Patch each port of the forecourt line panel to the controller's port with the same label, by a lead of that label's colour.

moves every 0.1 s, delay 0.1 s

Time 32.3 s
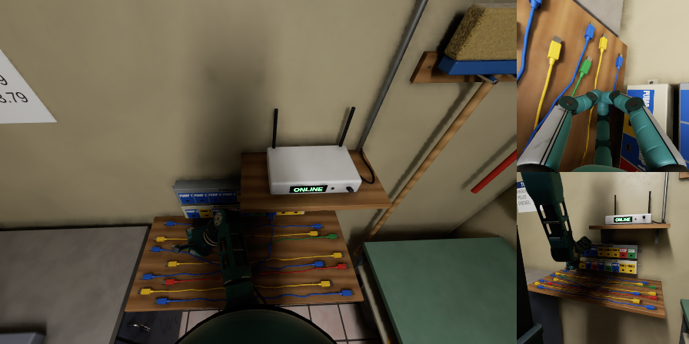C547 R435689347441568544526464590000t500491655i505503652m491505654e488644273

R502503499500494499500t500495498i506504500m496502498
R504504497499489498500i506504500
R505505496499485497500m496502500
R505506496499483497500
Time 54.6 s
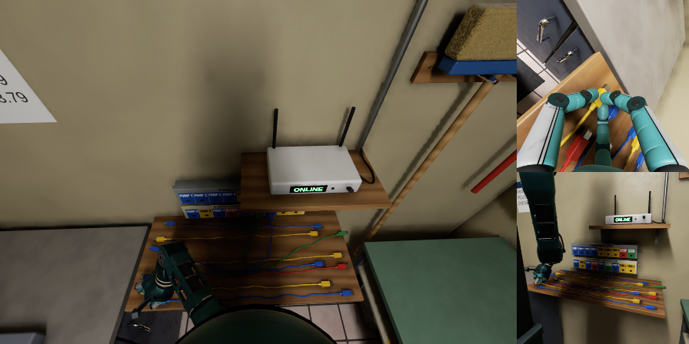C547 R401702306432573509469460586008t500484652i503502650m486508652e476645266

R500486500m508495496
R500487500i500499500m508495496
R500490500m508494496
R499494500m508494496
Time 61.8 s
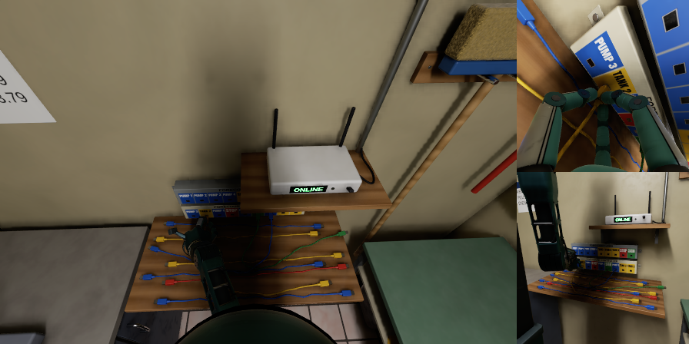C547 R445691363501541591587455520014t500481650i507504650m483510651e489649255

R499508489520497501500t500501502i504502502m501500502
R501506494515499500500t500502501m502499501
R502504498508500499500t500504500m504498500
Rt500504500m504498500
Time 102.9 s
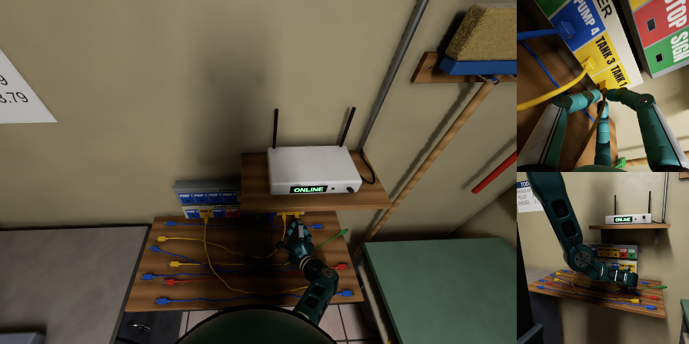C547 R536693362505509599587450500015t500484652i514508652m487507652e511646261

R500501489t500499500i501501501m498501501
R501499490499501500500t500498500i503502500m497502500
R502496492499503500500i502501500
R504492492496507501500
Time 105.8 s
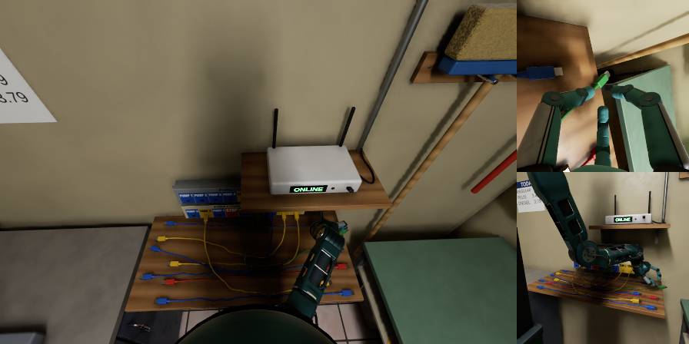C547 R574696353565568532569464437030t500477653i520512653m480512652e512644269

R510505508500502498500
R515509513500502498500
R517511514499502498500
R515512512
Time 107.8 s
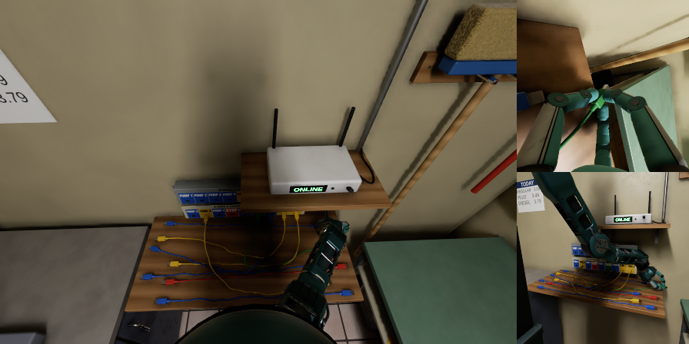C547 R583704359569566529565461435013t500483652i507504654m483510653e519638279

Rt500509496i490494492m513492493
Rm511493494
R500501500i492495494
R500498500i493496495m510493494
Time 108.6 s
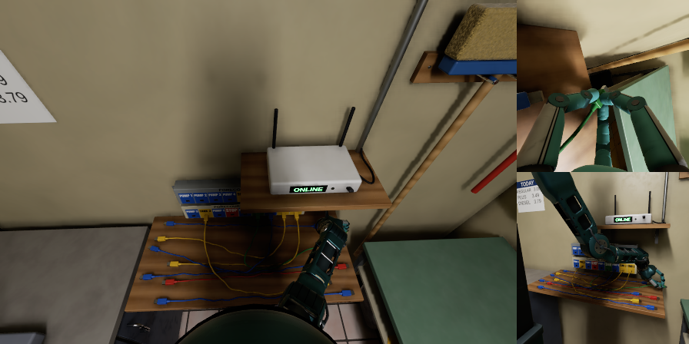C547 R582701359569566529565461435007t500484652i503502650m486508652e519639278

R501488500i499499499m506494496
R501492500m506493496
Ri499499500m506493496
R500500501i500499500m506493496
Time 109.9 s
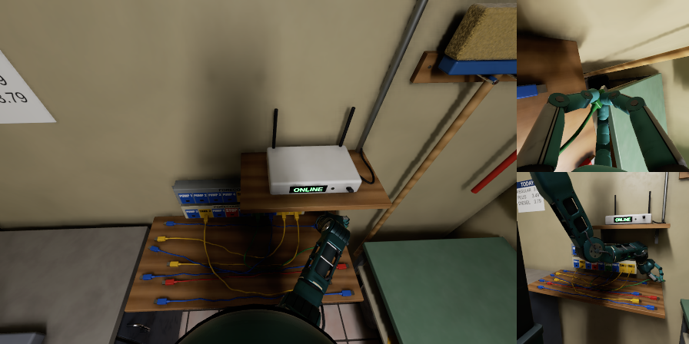C547 R579692358567564537571460442007t500485651i503502650m486508652e515642272

R476486497503483497500t499514493i493494495m514486490
R475487498504483496500t499513493i494495496m513486491
R475486498504482497500i495495496m513486491
R474486499504482497500t499514492i494494495m514485489
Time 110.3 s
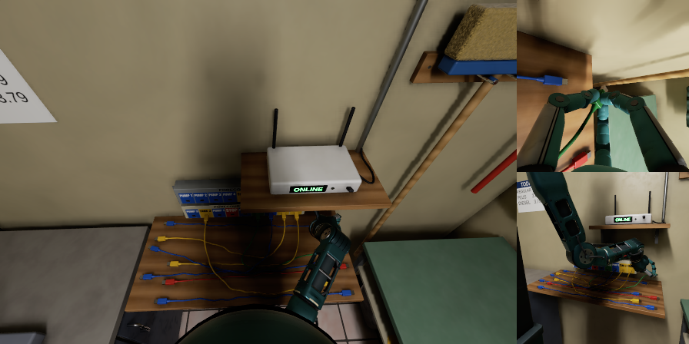C547 R569685358559559555581459458006t500485651i503502650m486508651e511645265

R474484499504482498500t499515492i494494495m514485489
R472484498504482498500t499514493i496495497m513486491
R473482497504482498500t499515492i495494496m514485489
R473483497504482498500t499514492i496495497m513485490
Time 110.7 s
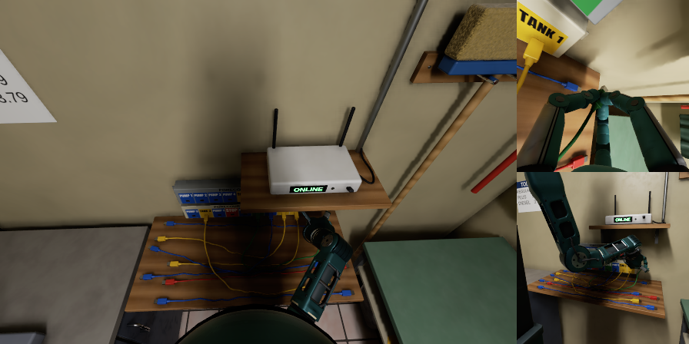C547 R558678358544554572588457478006t500485651i503502650m486508651e508647260

R476483497505483499500t499516491i494494495m515484488
R477485497505483500500t499515492i495495497m514484490
R477485497505482500500t499514492i497496498m513485490
R478486499504482499500t499515492i497496498m513485490
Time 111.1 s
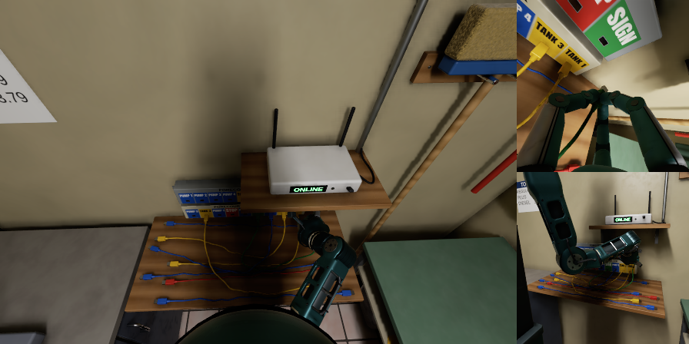C547 R546670357526548584590456497006t500485651i503502650m486508651e507648257

R480488503504483499500t499515492i497496498m513485490
R483491507504485500500t499515492i497496498m513485490
R489495509502490501500t499515492i498496498m513484490
R494499508501495500500t499515492i498496498m513484490
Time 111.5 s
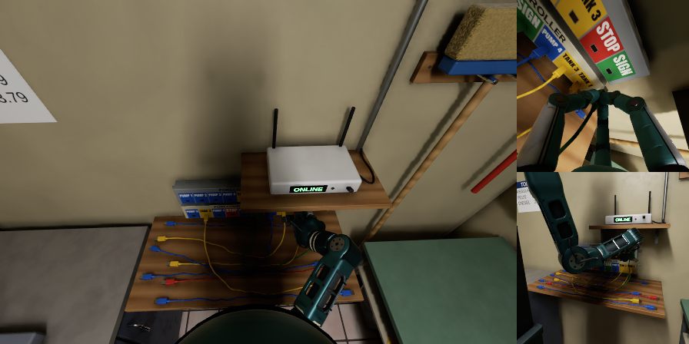C547 R537665358505542591588455516007t500485651i503502650m486508651e509647259

Rt499515492i498496499m513484490
Rt499515492i498496499m513484490
Rt499515491i498496498m513484489
Rt499515491i498496498m513484489
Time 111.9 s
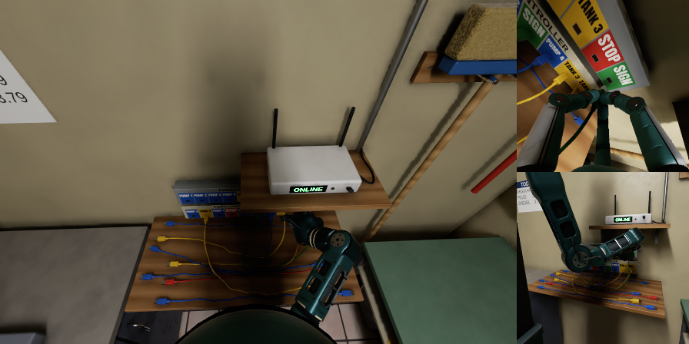C547 R536664360501541591587455520007t500485651i503502651m486508651e510647261

Rt499516491i498496498m513484489
R500501503t499515492i498496499m513484490
R500501507t499515492i498496499m513484490
R500501511500500501500t499515491i498496498m513484489
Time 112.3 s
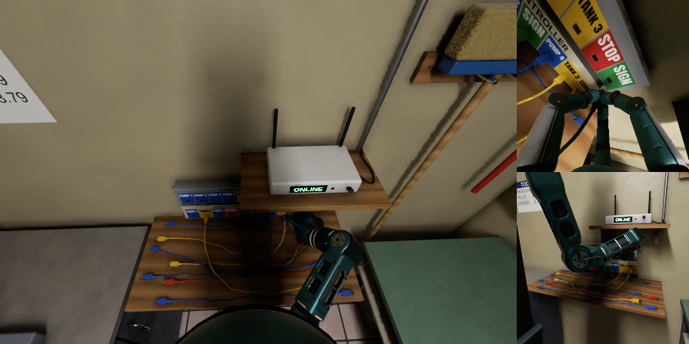C547 R536664360501541591587455519007t500485651i503502650m486508651e510647261

R500501514t499515492i498496498m513484490
R500502513t499515492i498496498m513484490
R500501511t499515491i498496498m513484489
R499501508t499515491i498496498m513484489
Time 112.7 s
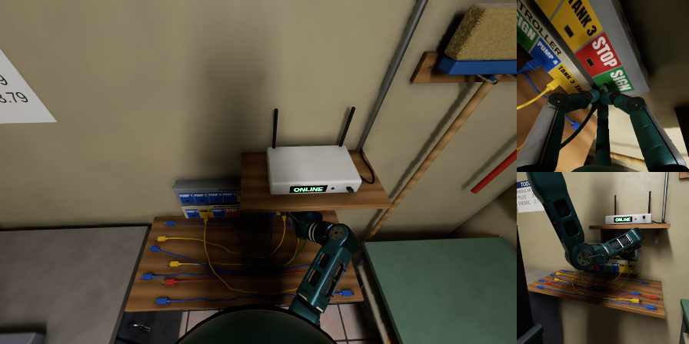C547 R536664365501541591588456519007t500485651i503502650m486508651e512645264

R500501506t499515492i498496499m513484490
Rt499515492i498496499m513484490
Rt499517490i497495497m515483488
R500501503t499519489i494493495m518481486
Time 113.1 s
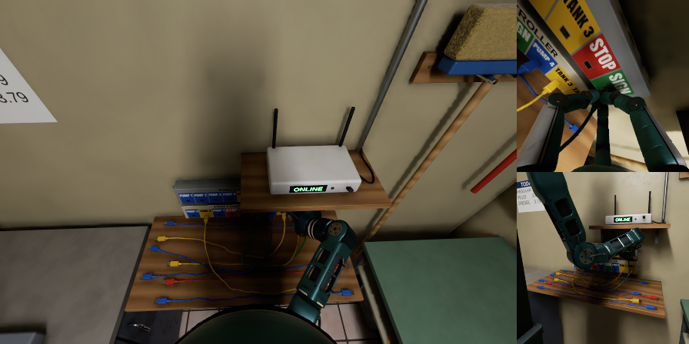C547 R536664368501542591588456519007t500485651i503502651m486508651e512645267

Rt499521488i492492494m520480484
Rt499520489i493492495m520480484
R500501505t499518489i493493495m520480484
R500501507t499518489i493493495m520480484
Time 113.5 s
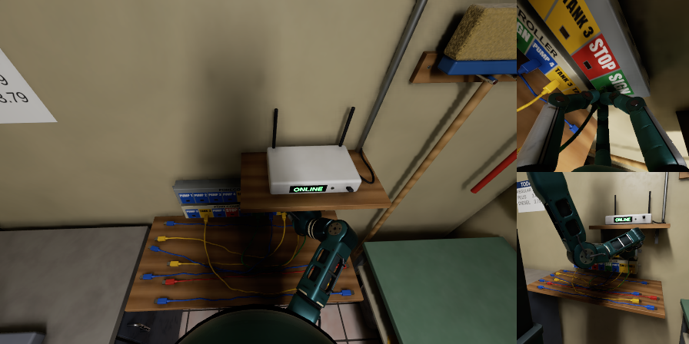C547 R536664368501542591588456520006t500486650i503502650m486508651e512645266

R500501508t499519489i494493495m519480484
R500501509t499518490i494493496m519480485
R500501510t499518490i494493496m519480485
R500501510t499518490i495493497m519480485
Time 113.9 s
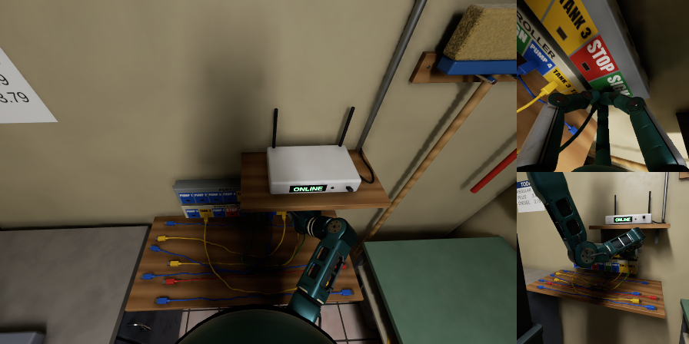C547 R536664369501542591588456520006t500486650i503502650m486508651e513644268

Rt499518489i495494496m519480484
R500502510t499518489i496494496m519480484
Rt499518490i496494497m518480485
Rt499519490i496494497m518480485
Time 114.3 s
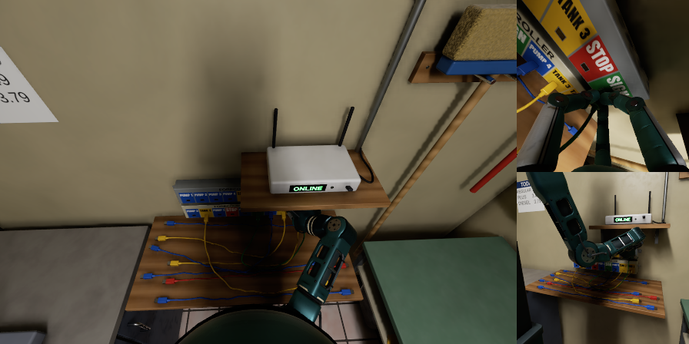C547 R536664370501542591588456520006t500485650i503502650m486508651e513644269

R500501508t499514493i497495498m516487490
R500501504t500505498i499498499m505494497
R500501500t500499500i501500500m499500500
R500502499i501501500
R500503497501500500500t500499500i502501500m499501500
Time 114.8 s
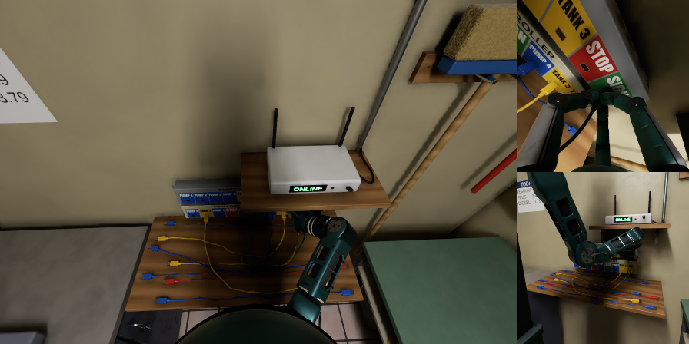C547 R536664369501542591588456519008t500484651i503502650m485509651e513644268

R501505492506500500500t500498499i503502500
R502508487512499500500t500498499m498501499
R503510483516498500500t500498499
R503510484516498500500t500498502i504502502m500500501
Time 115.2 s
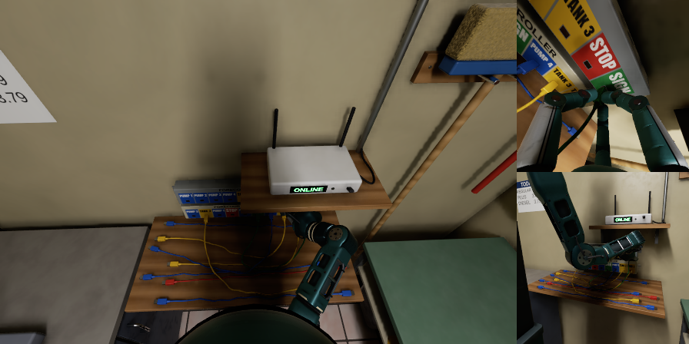C547 R536665366500534594587454516013t500481650i506504650m484509651e511646263

R502509488516498500500t500500503i503502502
R501507492515498499500
R501504496510499499500t500504501m503498501
Rt500506500
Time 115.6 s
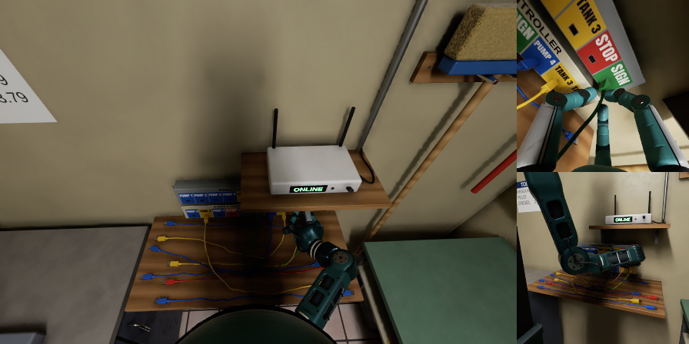C547 R537667361497512599587451508017t500481653i510506652m483510652e509648257

R500501500t500506499m504498500
Rt500506500m505497500
Rt500505500
Rt500505500m504497500
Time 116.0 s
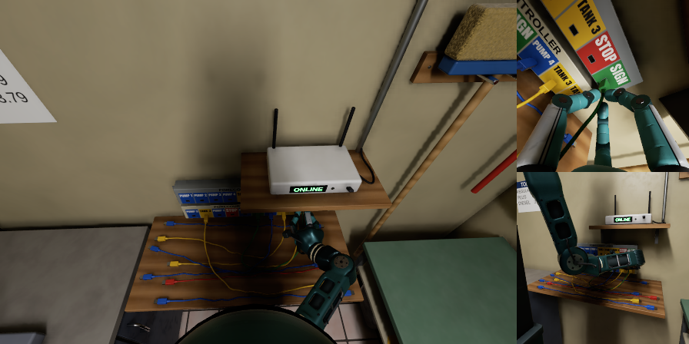C547 R537667361497509600587450507010t500487652i510506652m487507653e508648257

Rt500505500m505497500
Rt500505500m505497500
Rt500506500m505497500
Rt500507499m506497499
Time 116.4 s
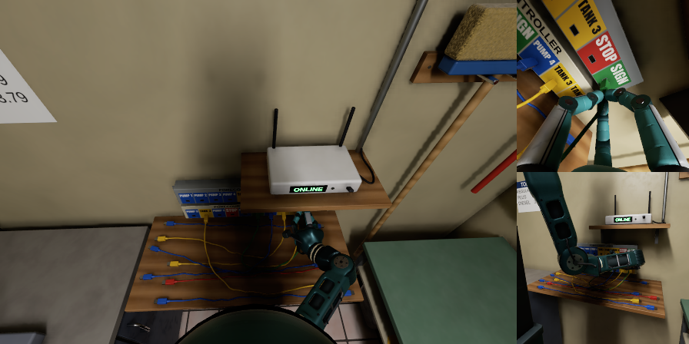C547 R537668361497509600587450507003t500492653i511506653m492505653e508648257

Rt500501499m507496499
Rt500507496i494497497m508495495
Rt500516491i485491491m517490488
Rt500523487i477487485m524486481
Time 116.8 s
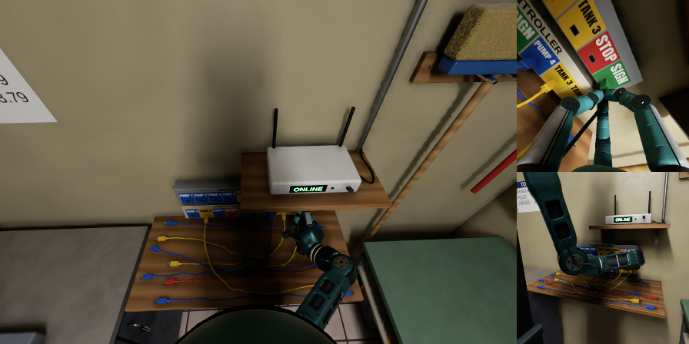C547 R537668360497509600587450507001t500493654i511506652m494504654e508648257

Rt500523486i476486483m527485479
hold
hold
R498501503
R496500504
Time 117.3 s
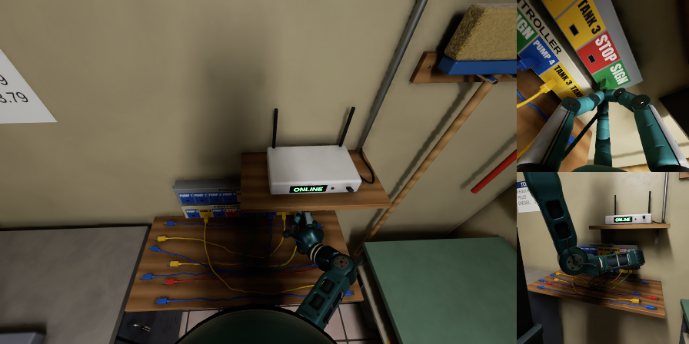C547 R537667361497509600587450507000t500495653i510506652m494504654e508648257

R496500506
R497500510
R499501514
R500501517t500521487i478487485m525486481
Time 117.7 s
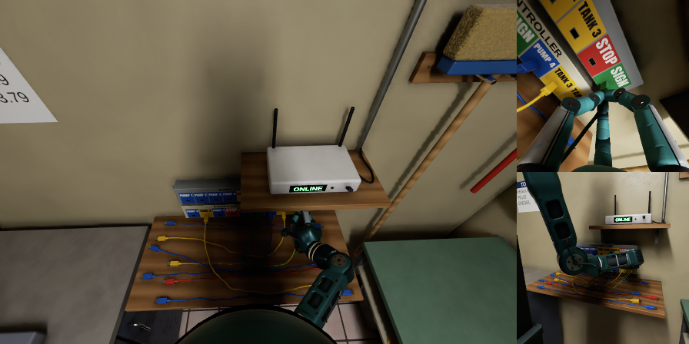C547 R535667362497509600587450507000t500495653i510506652m494504653e508648258

R500501519t500516491i483490490m520489487
R500501519t500512494i488493494m514492491
R500500517t500508496i493496497m510494494
R500500517
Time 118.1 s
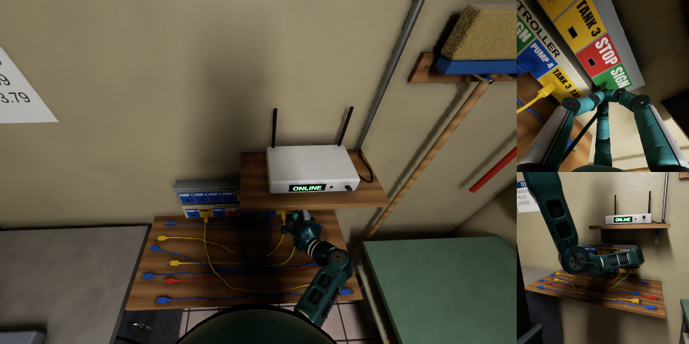C546 R535667365497509600587451507000t500495653i510506652m494504653e509647261

hold
hold
R500500509
R500500502m510494495
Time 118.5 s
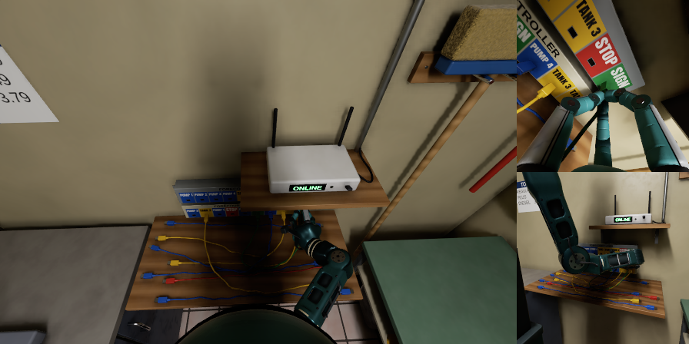C546 R536667365497509600587451507000t500495653i510506651m493504653e509647261

R500500500t500503498i497498499m505497496
R499500499t500492499i503502500m495503498
R499500497t500486499i508505501m489506499
R499501495t500486499i509505502m488507500
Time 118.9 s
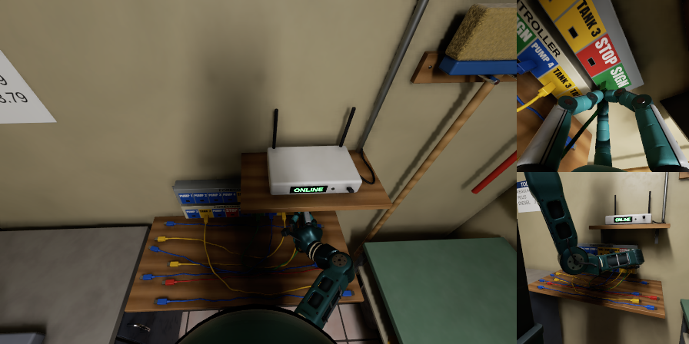C547 R536667361497509600586450507005t500490653i511506651m491505652e508648257

R500501491t500491500m491505500
R500501489t500498500i501501500m497502500
R500499490t500498500i503502500m497502500
R498496491499498500500t500498500i502501500
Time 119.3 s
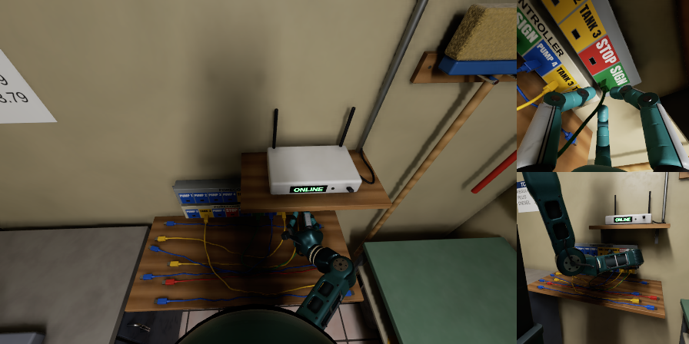C547 R536667358497509600586450507026t500479652i518510652m482511652e507648255

R491488485498495500500
R482482478496491500500
R469483475495488499500
R459488477495486499500
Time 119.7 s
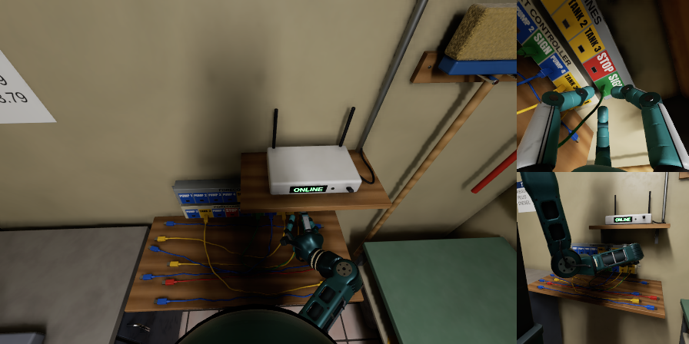C547 R530661351489513599586451516030t500477652i520511653m480512652e505649252

R453494481495485499500
R451499484495485499500
R449504487495486499500
R448507489496487499500
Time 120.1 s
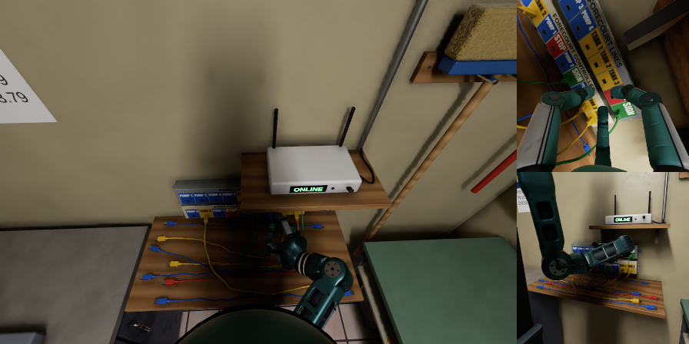C547 R511659344470521593579451537030t500476652i520511653m480512652e500650248

R448509490496487498500
R448510491496487498500
R449511492496487498500
R448513493496486498500
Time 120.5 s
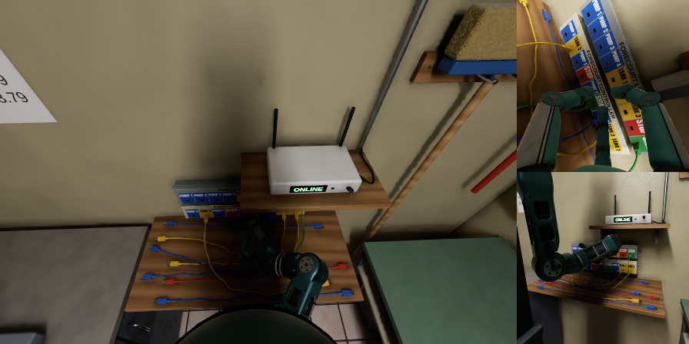C547 R488662340455527585570452553030t500476652i520511653m480512652e496650244

R448514493496486497500
R448516493496486497500
R448516493496486497500
R449517494496486496500
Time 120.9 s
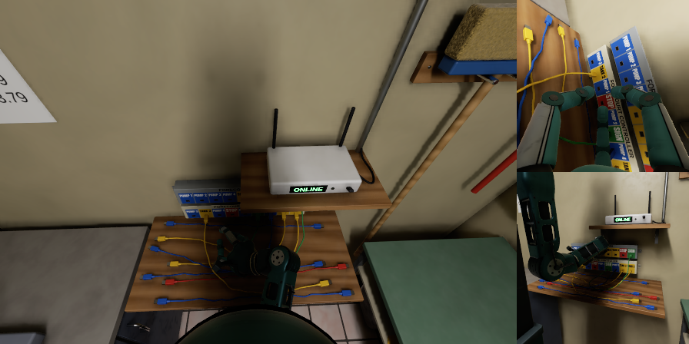C547 R466668336440534573556453568030t500476652i520511653m480512652e495650242

R449517493495485496500
R450518493495484495500
R452518494495484494500
R453519494495484494500
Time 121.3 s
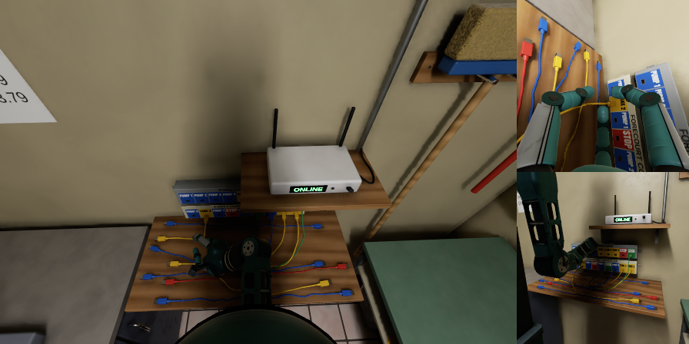C547 R445675333429542557538455581030t500476652i520511653m480512652e495650248

R456519493496483494500
R460518492496483493500
R465516492496483492500
R468516492496483492500
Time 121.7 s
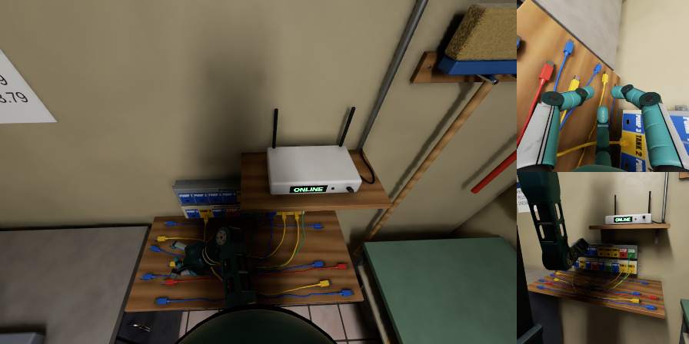C547 R427683330423552536513457589030t500476652i520511653m480512652e491648259

R472515493497483492500
R475515492498484491500
R479514492498484490500
R482514491498484490500
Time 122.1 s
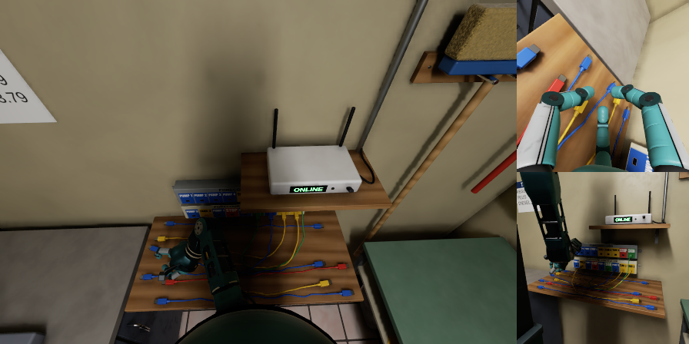C547 R416689326424563516487461591030t500476652i520511653m480512652e484644271

R486514491499484491500
R488515492499486492500
R492512494500490494500
R495507497500495496500
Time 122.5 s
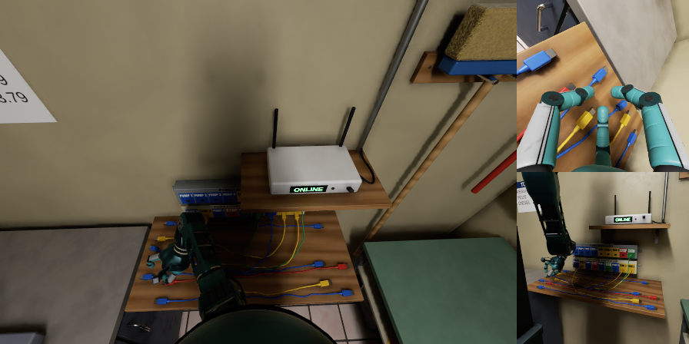C547 R410695322430572499464466587030t500476652i520511653m480512652e476639280

R498504499500498498500
hold
hold
R500501500
hold
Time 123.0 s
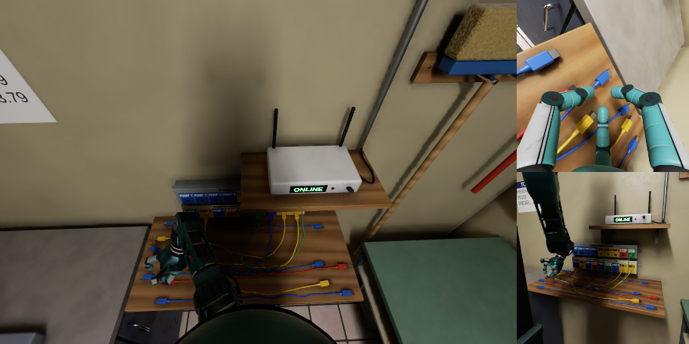C547 R409696322432573497460466585030t500476652i520511653m480512652e473637282

R498502499
R495503498501500501500
R488506495503499503500
R481509493504499505500
R479511493504499505500
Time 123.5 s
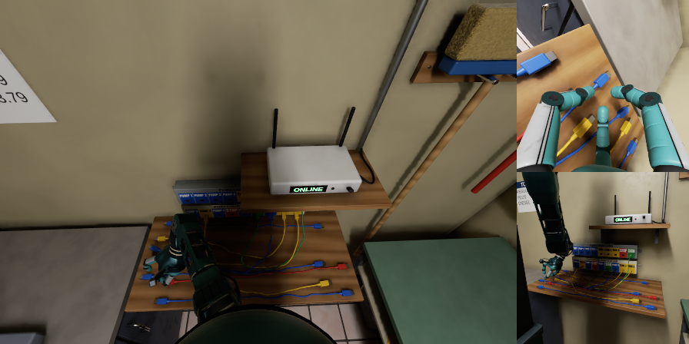C547 R407697321431572498460464585030t500476652i520511653m480512652e473638281

R481512494504499504500
R488512496
R494511498501500501500
R498508501
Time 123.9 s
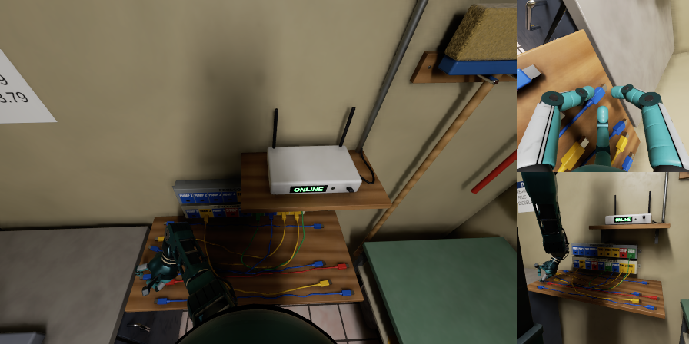C547 R400701318427568501461458582030t500476652i520511653m480512652e471638280

R499505501t500503500i497499500m502499500
R500504501t500505500i496497500m504498500
R500504500
R500504501t500504500i495497500m504498500
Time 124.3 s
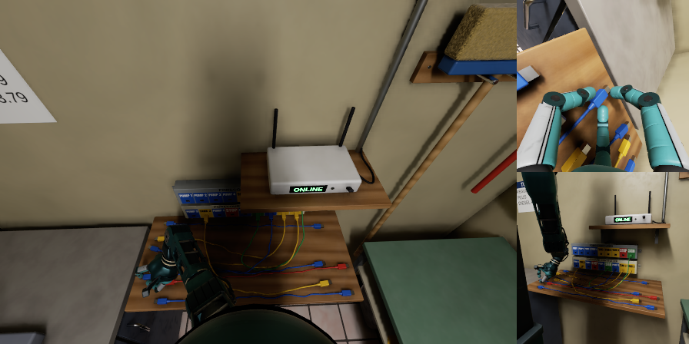C547 R399703318427568501462458582025t500480652i518510653m481511652e470637280

Rt500504500i495497500m504498500
R500503501t500503501i495497500m504498500
Rt500498501i495497500m499500500
Ri495497499
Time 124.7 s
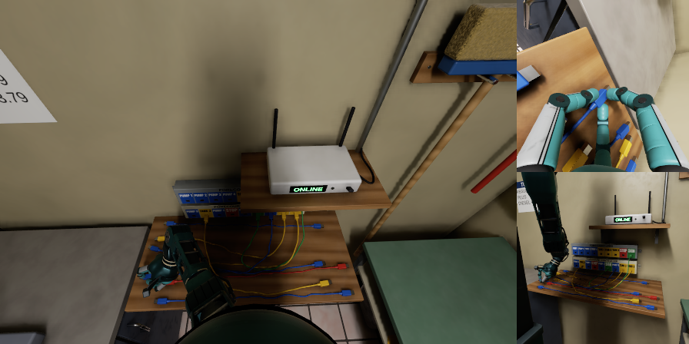C547 R399704318427568501462458582016t500484652i512507653m484509653e470637281

Ri495497500
Ri495497500
hold
Rt500503499i497498497m505497498
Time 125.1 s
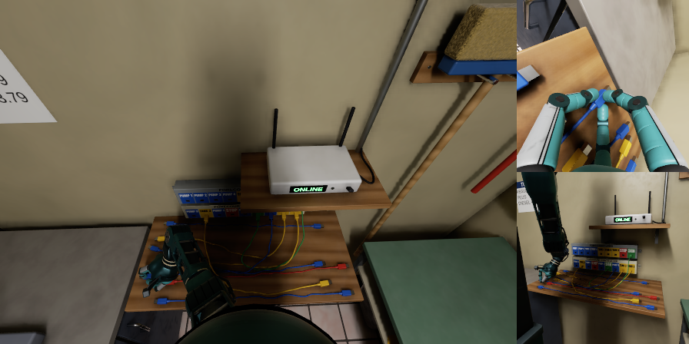C547 R399704318427568501462458582013t500484652i507504653m483510653e470637281

Rt500505498i494497495m508495496
R499502500
R500500500t500505498i494496496m507496497
R500496500t500506497i494496496m508495496
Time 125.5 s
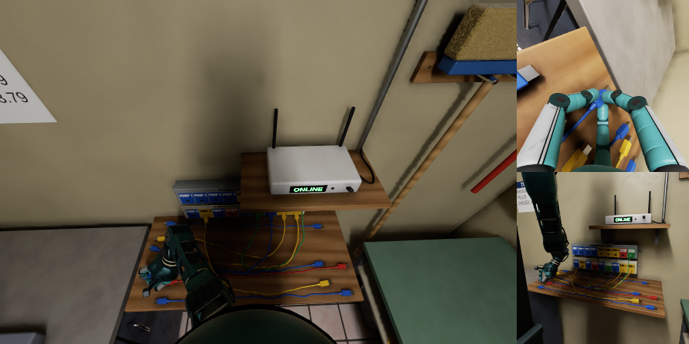C547 R399704318427568501462458582010t500485652i506503651m485509652e470637281

R500491500t500507497m509495496
R499487500t500506497i498499499m507496496
R500486500i499499500m507495496
R500487500i500499500
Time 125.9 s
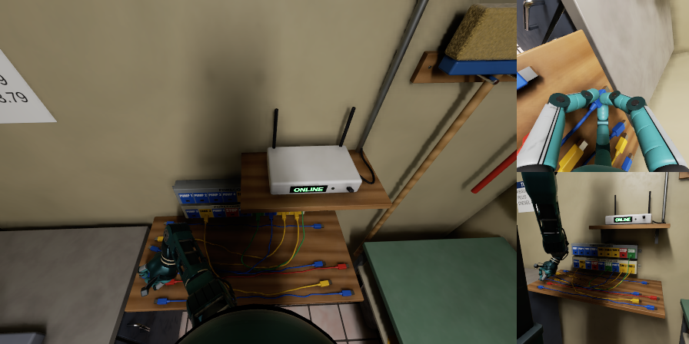C547 R399700318427568501462458582007t500485652i503502649m485509652e470638279

R500490500t500507497
R499494500
hold
hold
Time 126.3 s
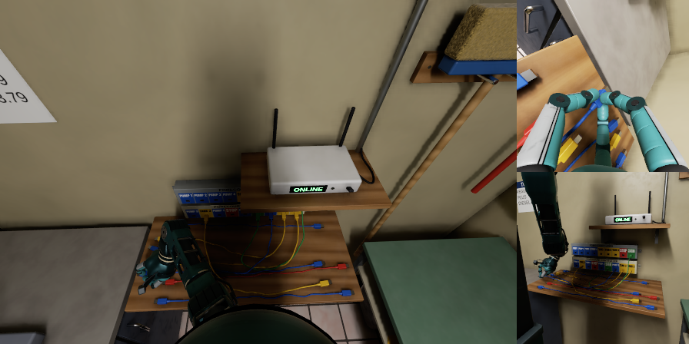C547 R399695318427568501462458582008t500485652i503502650m485509652e471638278

R500501501i500499501m507494497
Ri500499500m507494496
Ri500499500m507494496
Rt500508496i499498499m509493495
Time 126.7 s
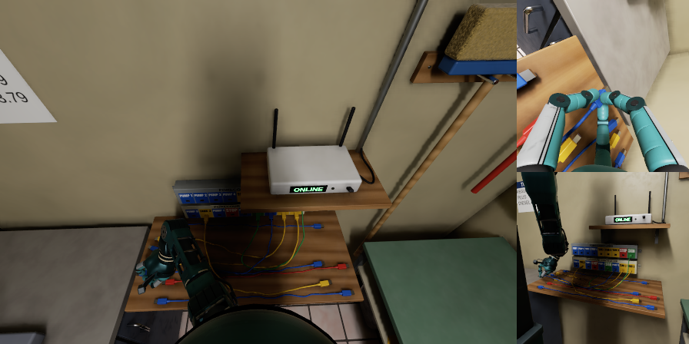C547 R399695318427568501462458582008t500485652i503502650m485509652e471638278

R500499503t500513493i493495495m514490491
R500497507500502501500i492494495m515489491
R501491516500507502500t500513493i493495496m515489491
R504486524500513503500i494495496m515489491
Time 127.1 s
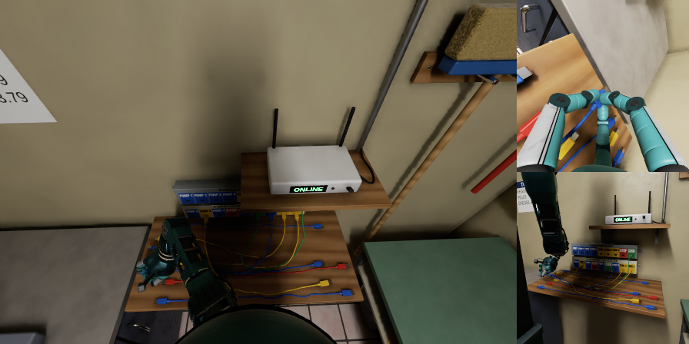C547 R399694320426568502464457583006t500486651i502501650m485508651e471638279

R508484528500516503500i495495496m515489491
R513485527500518504500i495495496m515488491
R517487525500518504500t500514493i495495497m515488491
R521488524500519504500i495495497m515488491
